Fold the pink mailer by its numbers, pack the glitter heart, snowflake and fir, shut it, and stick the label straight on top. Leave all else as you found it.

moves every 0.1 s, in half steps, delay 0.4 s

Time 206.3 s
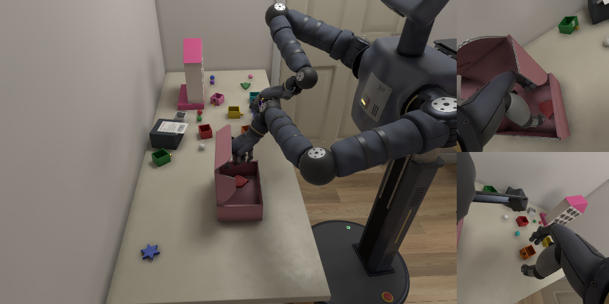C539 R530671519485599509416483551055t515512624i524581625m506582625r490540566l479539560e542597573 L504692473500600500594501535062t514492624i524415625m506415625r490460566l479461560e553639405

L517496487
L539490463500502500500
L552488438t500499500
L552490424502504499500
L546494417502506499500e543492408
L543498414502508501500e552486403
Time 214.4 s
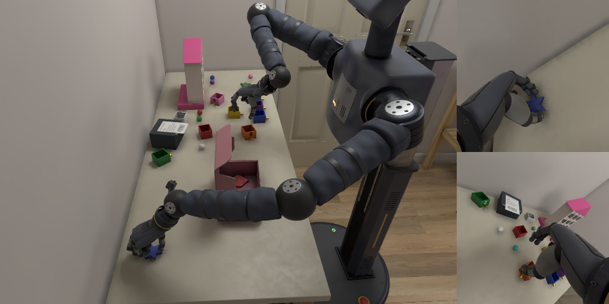C539 R509670523486599510420483557055t515512624i524581625m506582625r490540566l479539560e525597577 L437713398500600500599500516040t515485624i524434625m506426625r490460566l478461560e535641379

Li499507499
Li499508499
Li500507499
hold
Lt501493500i499501499m500502500l501500499
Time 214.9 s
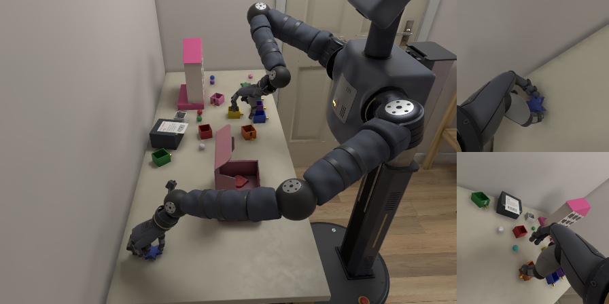C539 R509670523486599510420483557055t515512624i524581625m506582625r490540566l479539560e525597577 L437713398500600500599500516037t515485624i524441626m506426625r490460566l478461560e535641379

Lt501487499i498502499m500504499r500500498l501500498
Lt501482497i498505497m500507498r500500497l501500497
Li499507497r500500497
Li498510497m500508499r500500497l500500497
Lr500500497
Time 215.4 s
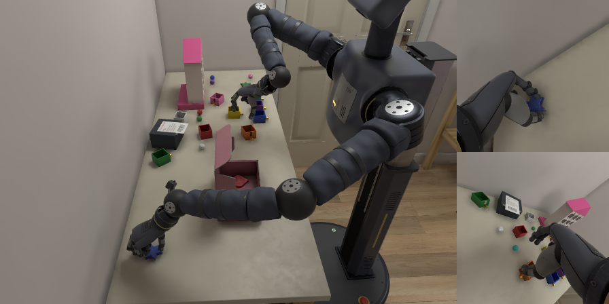C539 R509670523486599510420483557055t515512624i524581625m506582625r490540566l479539560e525597577 L437713398500600500599500516033t514485625i524446625m506427625r490460566l479461559e535641379

Lt501486498r500500497l500500498
Lt501485498m500505498r500500497l501499498
L501502498
L501492498r500499497l500499498
L501478498
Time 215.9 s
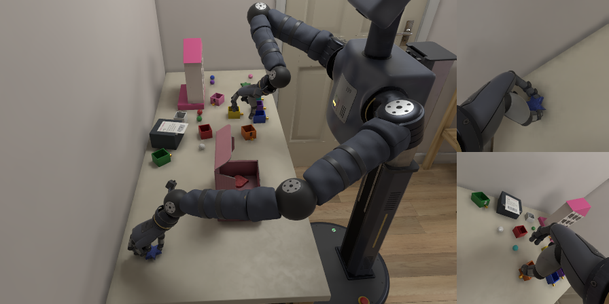C539 R509670523486599510420483557055t515512624i524581625m506582625r490540566l479539560e525597577 L437713398500600500599500516027t515481624i523447626m506430625r490460561l479460555e535641379

L506450498e504472480
L514428498r499499499l500499499e511460467
L525422494e524454455
L538428493502500499500
L549432489504500499500i498509496r500498499l500500499
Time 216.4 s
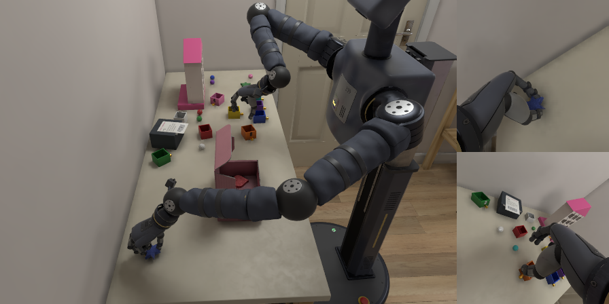C539 R509671523486599510420483557055t515512624i524581625m506582625r490540566l479539560e525597577 L437710398500600500599500516025t514479624i523447626m507432624r490459557l479459552e535640378

L559438486505502496500
L568444484507502496500
L574450484509502495500
L582460481513504494500
L588468480515504493500e576482448
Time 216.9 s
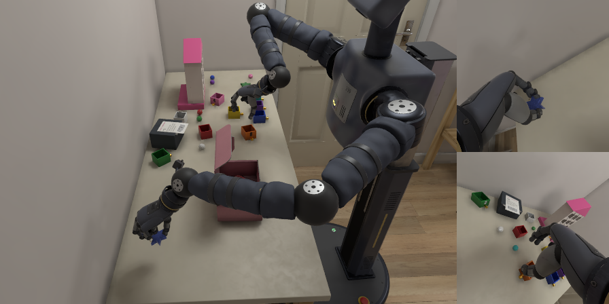C539 R509671523486599510420483557055t515512624i524581625m506582625r490540566l479539560e525597577 L446690396500600501599500516023t514478624i523447625m507432624r490458556l478458551e542630366

L593476476519504492500e585482449
L594484474523506493500
L590502473529510491500t502486497i498512496m499504500
L579514478533514490500
L563528487533518490500
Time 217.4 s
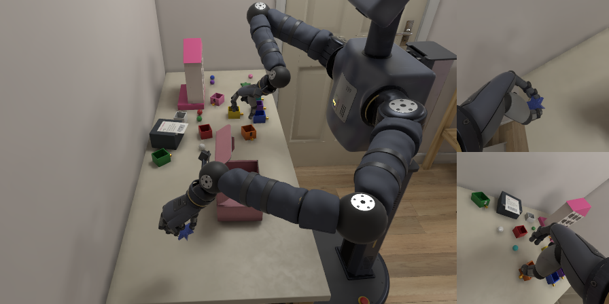C539 R509670523486599510420483557055t515512624i524581625m506582625r490540566l479539560e525597577 L468679391504599511599494513023t514478624i523447625m507433624r490457556l478458551e559625351

L548534498532522495500
L542536514529524498500
L543536533525526501500
L552530555518528503500
L559520572509526508500
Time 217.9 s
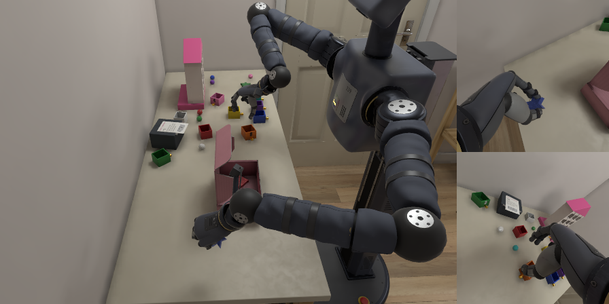C539 R509670523486599510420483557055t515512624i524581625m506582625r490540566l479539560e525597577 L489682386515592535599485498021t514478624i524448626m506434625r490457556l478458551e580624342

L562508580501522510500
L562500581497518509500
L560494582493514511500
L556492581491512511500
L552490582486510510500
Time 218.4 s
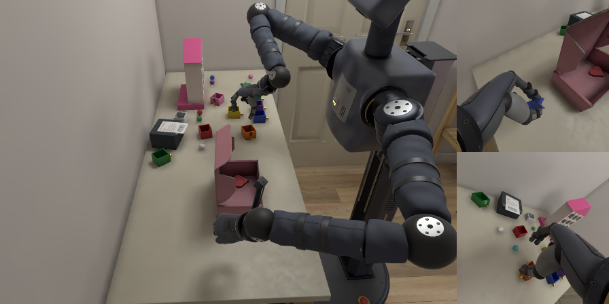C539 R509671523486599510420483557055t515512624i524581625m506582625r490540566l479539560e525597577 L503689399522586545596490472021t514477624i524448626m506434625r490457556l478458551e586627341

L550488583485508511500e482498503
L544486583483508512500
L536486583479506513500
L518488580473504514500
L498488576471502515500
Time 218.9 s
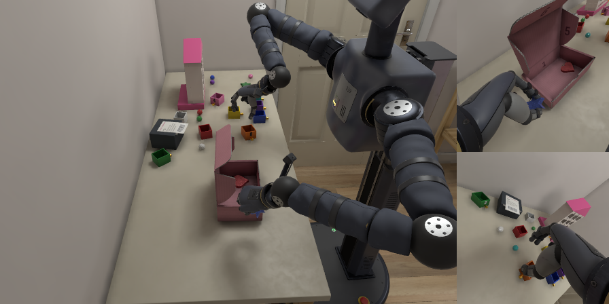C539 R509670523486599510420483557055t515512624i524581625m506582625r490540566l479539560e525597577 L519687421518592534592496462021t514477624i524448626m506434625r490457556l478458551e590627340

L467492558471502515500
L443498540475500514500e399514552
L433508520482500510500e427504543
L437518505489500505500e458504527
L444530496e479510519
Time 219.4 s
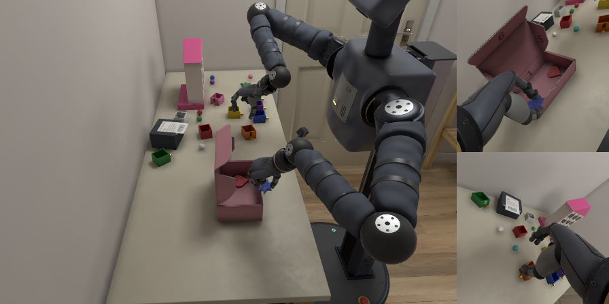C539 R509670523486598510420483557055t515512624i524581625m506582625r490540566l479539560e525597576 L524684441506599512591499458021t514477624i524448626m506434625r490457556l478458551e572632346

L455542495498500501500
L474554497
L491562498
L500564500
L502564499
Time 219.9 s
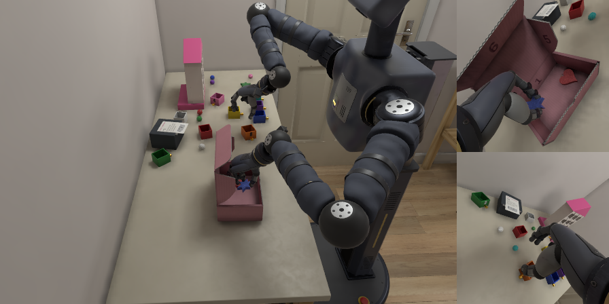C539 R509670523486598510420483557055t515512624i524581625m506582625r490540566l479539560e525597577 L507689444500600500591500458021t514477624i524448626m506434625r490457556l478458551e555634356

L502566499
L500562500e502526508
L500538500
hold
Lt502484497m500500502
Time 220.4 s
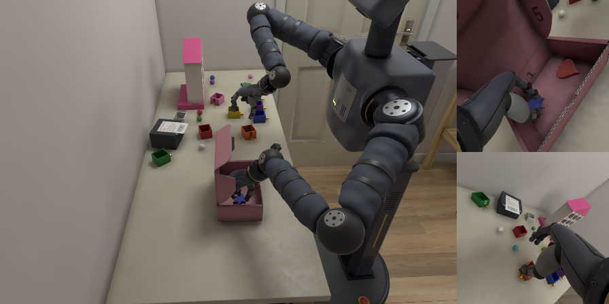C539 R509670523486599510420483557055t515512624i524581625m506582625r490540566l479539560e525597577 L505706444500600500591499458021t514477624i524448626m506434625r490457556l478458551e555643358

hold
L498500499500500500500
hold
hold
L500504500
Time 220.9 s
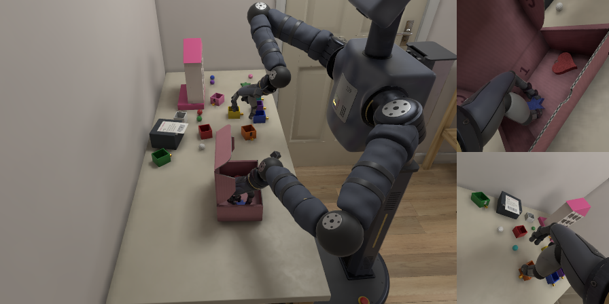C539 R509670523486598510420483557055t515512624i524581625m506582625r490540566l479539560e525597577 L505711444499600500591501458021t514479624i524449625m506435624r490457556l478458551e555646359

L500500500500500500500
hold
hold
hold
L500500500
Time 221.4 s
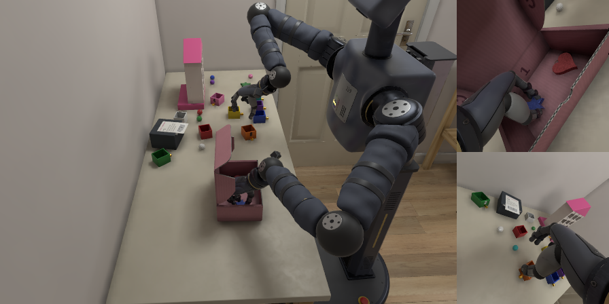C539 R509670523486599510420483557055t515512624i524581625m506582625r490540566l479539560e525597577 L505711444499600500591501458021t514478624i524449625m506435625r490457556l478458551e555646359

hold
hold
hold
hold
Lt501492499i498506498
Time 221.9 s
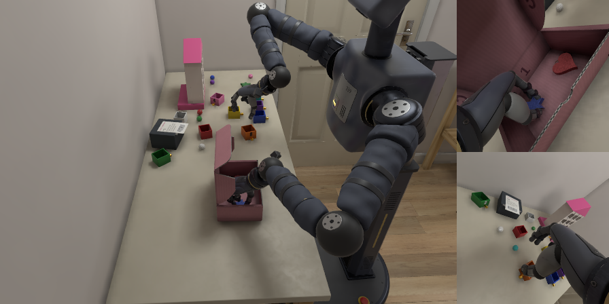C539 R509670523486599510420483557055t515512624i524581625m506582625r490540566l479539560e525597577 L505711444499600500591501458021t514478624i524449626m506435625r490457556l478458551e555646359

Lt500499500i500501500
Lt500502500i500499500m500499500
Lt500503500i500497500m500497500
Lt500503500i500496500m500495500
Lt501506500i501490499m500492500r500501502l500501501
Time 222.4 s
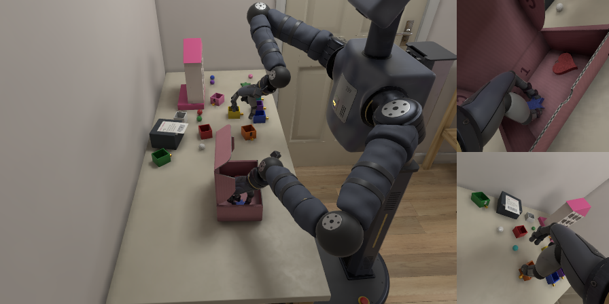C539 R509670523486599510420483557055t515512624i524581625m506582625r490540566l479539560e525597577 L505711444499600500591501458021t514478624i524448626m506434625r490457556l478458551e555646359

Lt501512500i500478500m500485500r500502504l500501504
Lt501509500i500481500m500488500r500501503l500501503
Lt500503500i499483500m500494500r500501506l501501505
Lt500497500
Lt500497500r500500504l500500503
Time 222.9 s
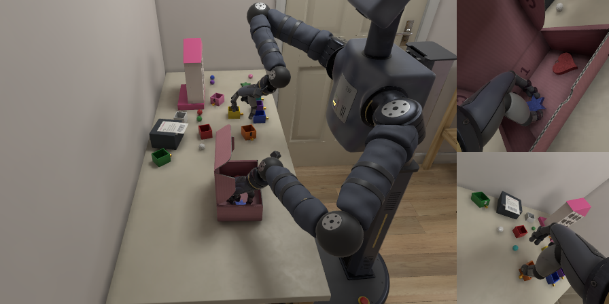C539 R509670523486599510420483557055t515512624i524581625m506582625r490540566l479539560e525597577 L505711444499600500591501458035t514484624i525440626m506427625r490458557l478459551e555646359

Lr500500502l500500502
L500494500r500500502l501501502
L502484499499500498500l501500501
L502472499r500501501l501500501
L502466499
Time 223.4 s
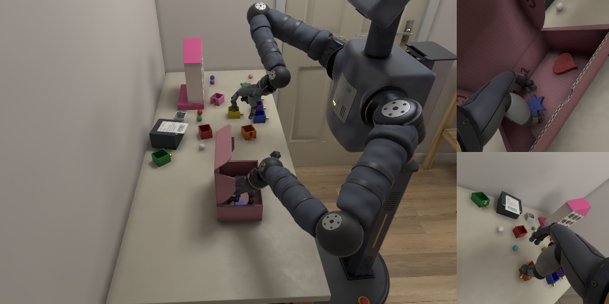C539 R509670523486599510420483557055t515512624i524581625m506582625r490540566l479539560e525597577 L505711444499600500591501458054t515488625i524419626m506418625r490459564l478460558e555646359

L500462500
L502460499
L500460500
L500460500
L500460500
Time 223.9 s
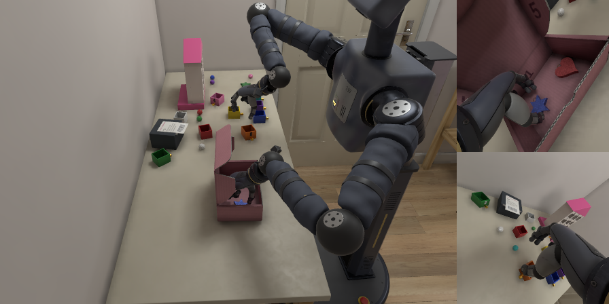C539 R509671523486599510420483557055t515512624i524581625m506582625r490540566l479539560e525597577 L505705444500600500591500458054t515488624i524419626m506418625r490460566l479461559e555643358

L500460500
L500468500e495478497
L500484500
hold
hold
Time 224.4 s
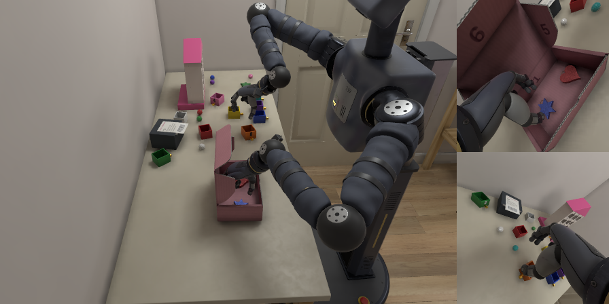C539 R509671523486599510420483557055t515512624i524581625m506582625r490540566l479539560e525597577 L505694444500600500591500458054t515488624i524419626m506418625r490460566l479461559e554639357

R486486531t500498500i500503500m500502500 L521480500502500501500
R472474565499500498500 L543458497504500501500
R473470590497498497500m500502500 L555444481509500503500
R478474599e613516610 L555444460514500506500
R481480602499498498500e621536601 L547458434516502506500
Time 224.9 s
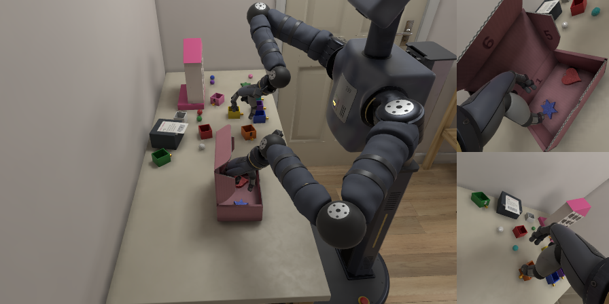C539 R509670523486599510420483557055t515511624i524581625m506582625r490540566l479539560e525597577 L505691444500600500591500458054t515488624i524419626m506418625r490460566l479461559e554636357

R482482599499498496500e623568588 L539476415516502506500
R486486605499498496500 L531494409516500506500
R488492612499498498500 L527506410514500504500
R492496613499498498500 L521514412511502503500
R494498612499498496500 L516522416509502503500
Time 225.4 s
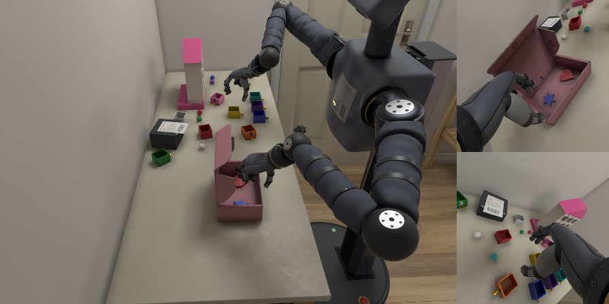C539 R502664548488599507418486556059t515510624i524584625m506584625r490540566l479539560e551601603 L518678433496599511590509457054t515488624i524419626m506418625r490460566l479461559e572629345

R498502609499498496500 L510526424
R499504601499498496500e578560502 L507526439502500501500
R501504565e543538497 L505516467
Re515512500 L501504489
hold
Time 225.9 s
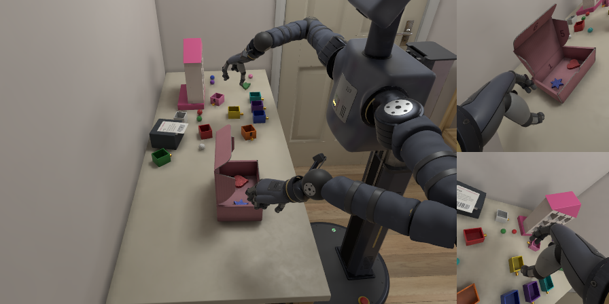C539 R500662578492600505417490555059t515510624i524584625m506584625r490540566l479539560e583622615 L524681410492597522589517458054t515488624i524419626m506418625r490460566l479461559e606620339

hold
R499498498 L500500500
hold
hold
Re499516498
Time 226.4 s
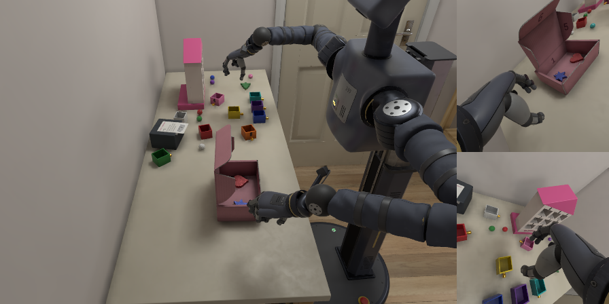C539 R501663589493600505416492554059t515510624i524584625m506584625r490540566l479539560e593630615 L524684404492597523589518458054t515488624i524419626m506418625r490460566l479461559e612618339

Re497526497
R500498500e496532495
Re496532495
Re494532494
Re493536492
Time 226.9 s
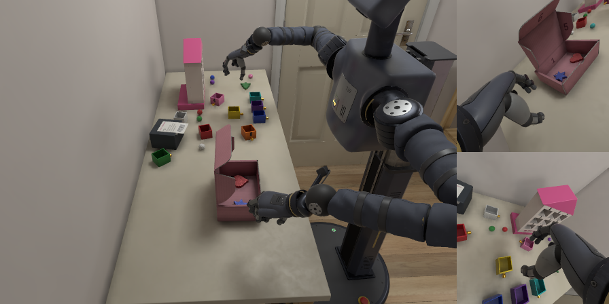C539 R501662589493600505416491554059t515510624i524584625m506584625r490540566l479539560e593631615 L524684404492597523589518458054t515488624i524419626m506418625r490460566l479461559e612618339

Re493540490
Re490544486
Re489548485
Re489544485
hold
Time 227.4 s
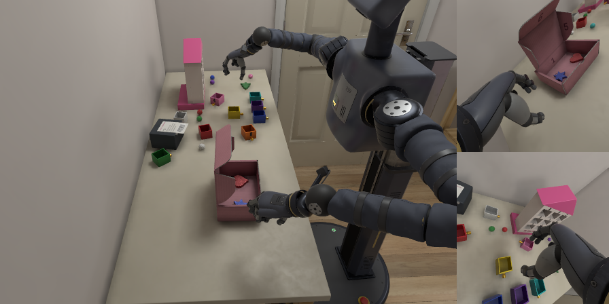C539 R501662589493600505417491554059t515510624i524584625m506584625r490540566l479539560e592639613 L524684404491597523589518458054t515488624i524419626m506418625r490460566l479461559e612618339

hold
hold
R503506545499500498500e527504500
R506510590497498497500e551500501
R511516612497498497500e559490503
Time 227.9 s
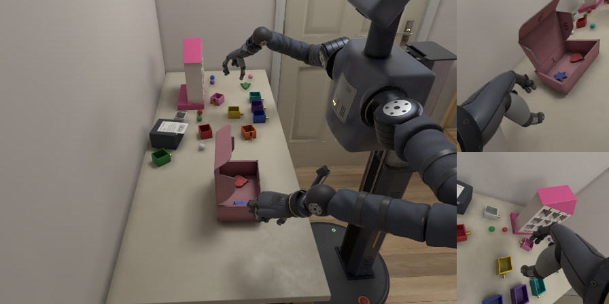C539 R501662589493600505416491554059t515510624i524584625m506584625r490540566l479539560e589650610 L524684404492597523589517458054t515488624i524419626m506418625r490460566l479461559e612618339

R515516610499498496500e551484503
R516518608499498496500e539494499
R517522606e529510493
R521526604499498498500e522514491
R524530601499498496500e517512493
